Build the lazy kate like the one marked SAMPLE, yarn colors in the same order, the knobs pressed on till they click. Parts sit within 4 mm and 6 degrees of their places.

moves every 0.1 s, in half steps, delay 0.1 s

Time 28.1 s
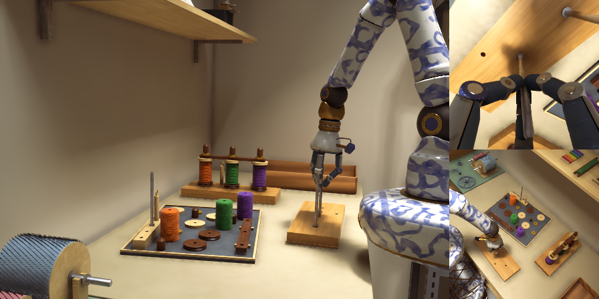C508 R572570567492600500400492500003t500490646i508504646m492504646e606441529

R500514500
R500508500
hold
hold
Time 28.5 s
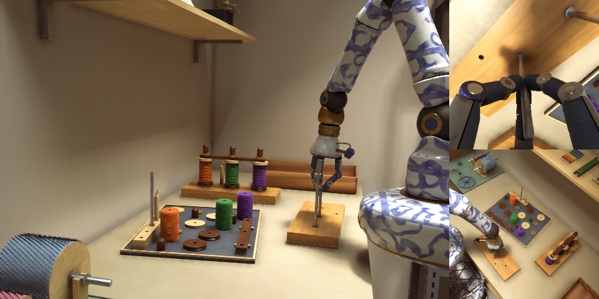C508 R571573567492600500400492500003t500490646i508504646m492504646e604442532

Rt500509495i490493493m510494494
Rt500503498i496497498m503498498
Rt500499500i501500500m499500500
Rt500499500i501501500m499501500
Rt500498500i502501500m499501500
Rt500498500i502501500m498501500
Rt500495500i505503500m495503500
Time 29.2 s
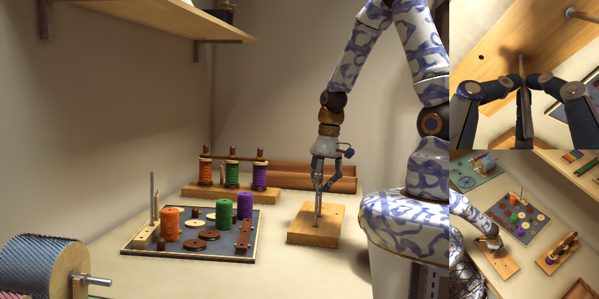C508 R571573567492600500400492500008t500487646i510506646m490506646e604442532

Rt500495500i505503500
hold
hold
R500496500
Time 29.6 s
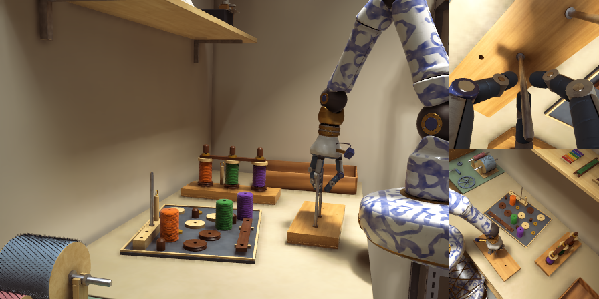C508 R571573567492600500400492500018t500483646i514508646m486508646e604442532

R500476500t500499501
R500452500
R500420500
R498398499
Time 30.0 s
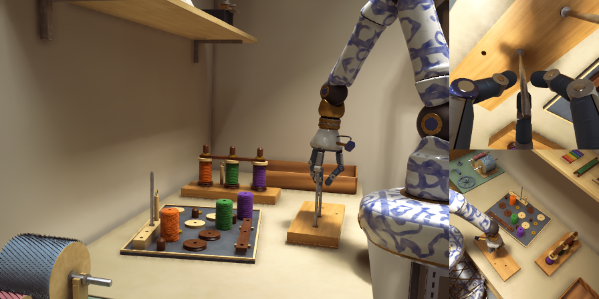C508 R572566567492600500400492500019t500482647i515508646m485508646e607440528

R491388496499500502500
R479390493
R451404487m499501501
R425428482
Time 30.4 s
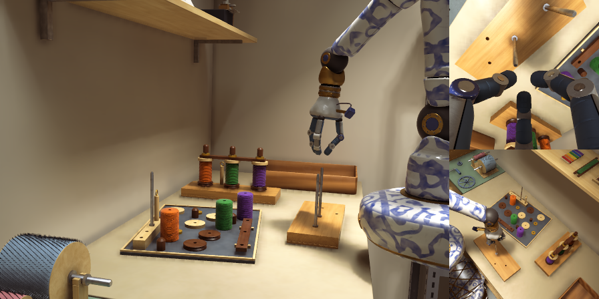C508 R569543566491600500400491500019t500482647i515508646m485508646e616436514

R401460476499500502500
R391490474
R388510473500500504500
R385518474
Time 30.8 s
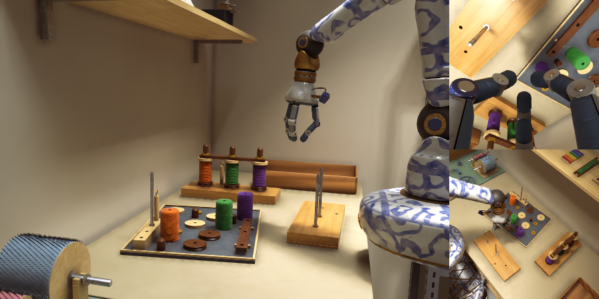C508 R548536561491600500400491500020t500482647i515508646m484509647e612436515

R388520473500500504500
R388520473e436524537
R388520473502500505500e435530535
R387520474e430534526
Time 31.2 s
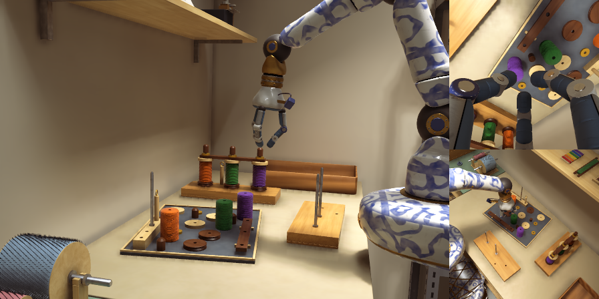C508 R525540556490599501401490500020t500482647i515508646m484509647e599441522

R388520473500500504500
R386522472500500504500
R388522473502500505500
R388520473502500505500
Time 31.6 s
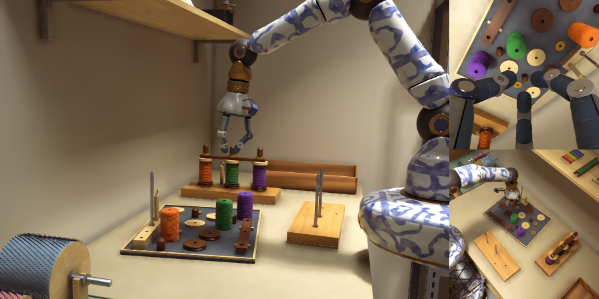C508 R501545550488599502401488500020t500482647i515508646m484509647e583449527

R388520473
R387522474500500504500
R388522473
R389520473502500505500
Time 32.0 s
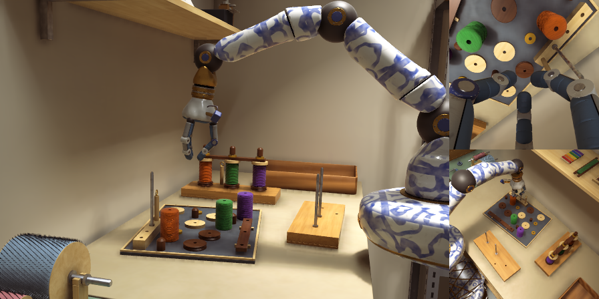C508 R478549544487599502401487500020t500482647i515508646m484509647e566462527

R399518476
R415516480502500505500
R438514486
R460510491500498504500
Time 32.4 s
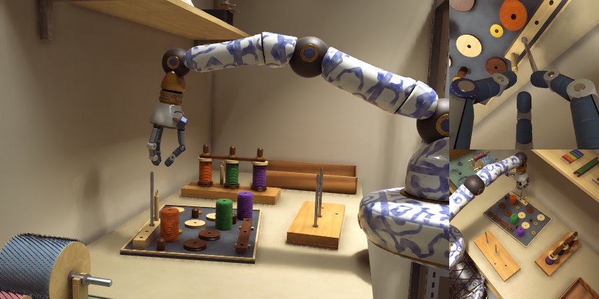C508 R459552540485599503401485500020t500482647i515508646m484509647e550484524

R480504496
hold
R498500499
hold
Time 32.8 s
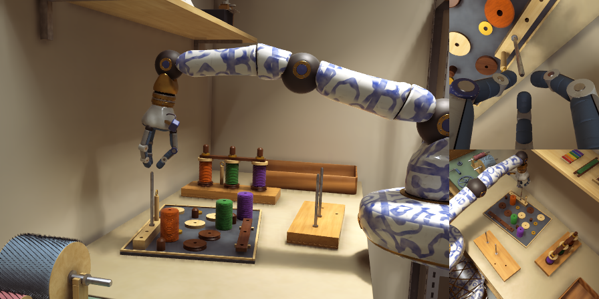C508 R455553539483599503401483500020t500482647i515508646m484509647e546493522

hold
R499516502
R499534502501500498500
R500556500500500496500
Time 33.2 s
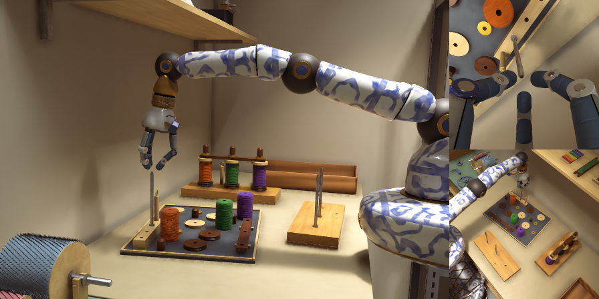C508 R455555539483599503401483500020t500482647i515508646m484509647e546494522

R500566500
R500566500499500497500
R500556500
R498544499
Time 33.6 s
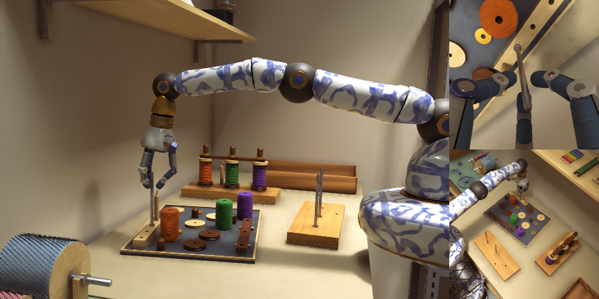C508 R455568539486599503401486500020t500482647i515508646m484509647e544499523

R500526500
R502512501
hold
R500500500
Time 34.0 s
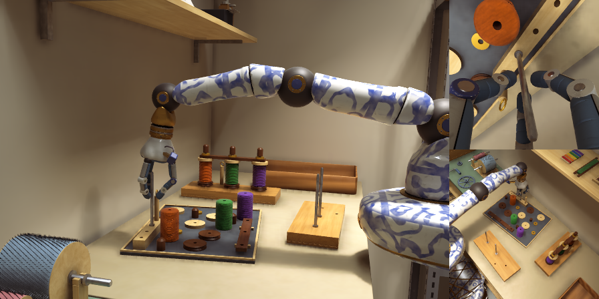C508 R455573539486599503401486500020t500482647i515508646m484509647e543502523

hold
R500500500501500498500t500504500i498499501m503498500
Rt500506500i496498501m505497500
Ri496498500
Rt500506500i495497500m505497500
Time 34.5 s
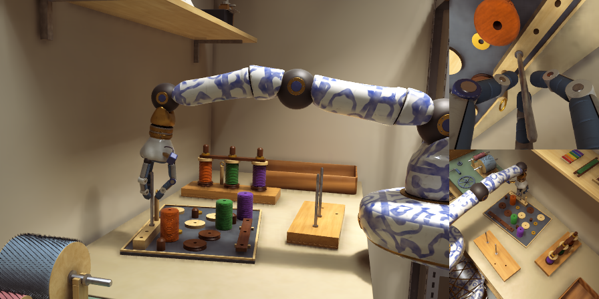C508 R455573539487599503401487500016t500485647i514508647m486508647e543503523

Rt500506500i495497500m505497500
Rt500506500i495497500m505497500
Rt500501499i499499499
Rt500505496i493496495m508496495
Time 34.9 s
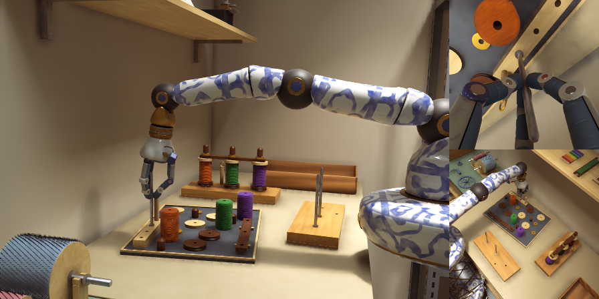C508 R455573539487599503401487500005t500491648i510506648m490506648e543503523

Rt500510494i487492491m514492491
Rt500514492i482490488m517490487
R500494500i483491489m516491489
R500478500
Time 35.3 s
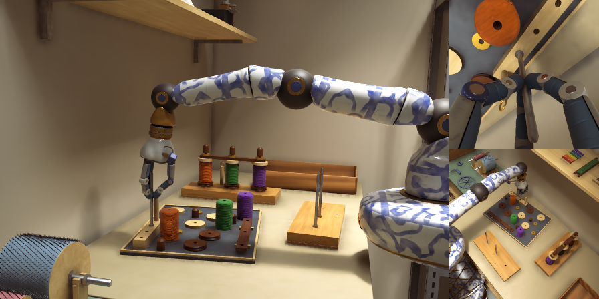C508 R455574539487599503401487500003t500491646i509505646m492505647e543503523

R500456500499500502500
R502438501
R509428504499500502500
R533428514
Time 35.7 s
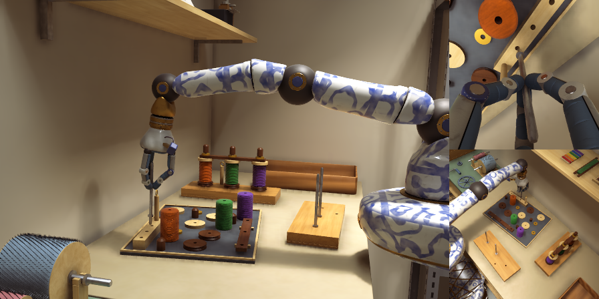C508 R455566539486599503401486500002t500492646i509505646m492505647e544500523

R567436527
R592456538
R602478540501502498500
R606488542
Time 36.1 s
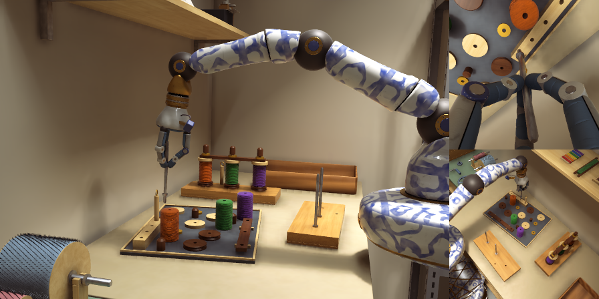C508 R467553544485599503401485500002t500492646i509505646m492505647e555476527

R608490543500500496500
R607490545498500495500
R607490545499500493500
R607488545
